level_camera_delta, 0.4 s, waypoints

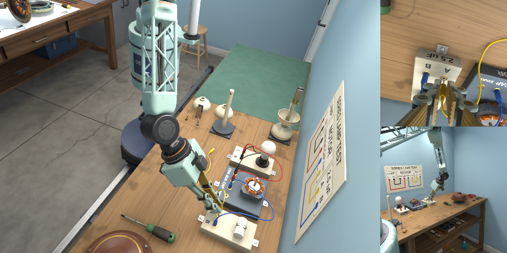R 155 757 482, 57 80 -17, 28 1 96, 11. Base. Camera 840, 6 66 75, 100 -10 0

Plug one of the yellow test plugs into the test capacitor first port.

R500511500500500500489 B500500500
